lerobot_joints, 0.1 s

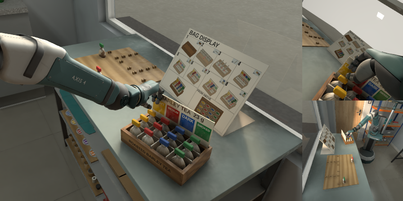R joints 40 20 112 -16 6, 554 -394 135, 37 -24 -90, 63 -64 44, 14, tips 15 32 124, 21 61 125, 4 61 125. Torso joints 473. Base. Camera -158 -341 642, 82 -6 -57, -4 -100 5
{"j1.pos": 40.3, "j2.pos": 20.1, "j3.pos": 112.4, "j4.pos": -15.5, "j5.pos": 5.7, "grip.pos": 15, "thumb_x.pos": 14.6, "thumb_y.pos": 32.3, "thumb_z.pos": 124.1, "index_x.pos": 20.9, "index_y.pos": 61.3, "index_z.pos": 125.0, "middle_x.pos": 4.1, "middle_y.pos": 61.3, "middle_z.pos": 125.1, "t1.pos": 473.3, "forward.pos": 0.0, "left.pos": 0.0, "turn_left.pos": 0.0}

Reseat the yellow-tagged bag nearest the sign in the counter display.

{"j1.pos": 40.2, "j2.pos": 22.4, "j3.pos": 113.4, "j4.pos": -19.0, "j5.pos": 6.0, "grip.pos": 15, "thumb_x.pos": 14.6, "thumb_y.pos": 32.0, "thumb_z.pos": 124.1, "index_x.pos": 20.9, "index_y.pos": 61.5, "index_z.pos": 125.1, "middle_x.pos": 4.1, "middle_y.pos": 61.5, "middle_z.pos": 125.2, "t1.pos": 473.3, "forward.pos": 0.0, "left.pos": 0.0, "turn_left.pos": 0.0}
